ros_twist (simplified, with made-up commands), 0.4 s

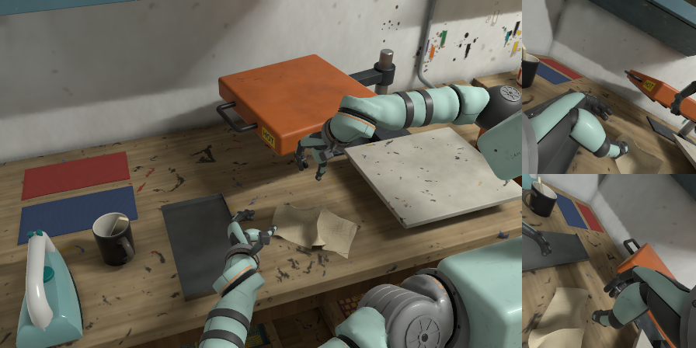R 499 192 185, 0 0 -100, 93 36 0, 35, tips 12 16 104, 17 63 105, 3 63 105. L 448 323 119, 50 -83 -26, -86 -52 0, 50, tips 12 -8 104, 18 -71 105, 4 -71 105. Camera -271 556 832, 75 -24 -61, -32 -95 -1

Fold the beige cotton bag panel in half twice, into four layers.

right_twist: {linear: {x: -0.026, y: -0.022, z: -0.103}, angular: {x: 0.01, y: 0.00, z: 0.67}}
right_gripper: {position: 0.046}
right_thumb: {thumb_x: 0.000, thumb_y: 0.000, thumb_z: 0.000}
right_index: {index_x: 0.000, index_y: 0.000, index_z: 0.000}
right_middle: {middle_x: 0.000, middle_y: 0.000, middle_z: 0.000}
left_twist: {linear: {x: 0.000, y: 0.000, z: 0.000}, angular: {x: 0.00, y: 0.00, z: 0.00}}
left_gripper: {position: 0.050}
left_thumb: {thumb_x: 0.000, thumb_y: 0.000, thumb_z: 0.000}
left_index: {index_x: 0.000, index_y: 0.000, index_z: 0.000}
left_middle: {middle_x: 0.000, middle_y: 0.000, middle_z: 0.000}
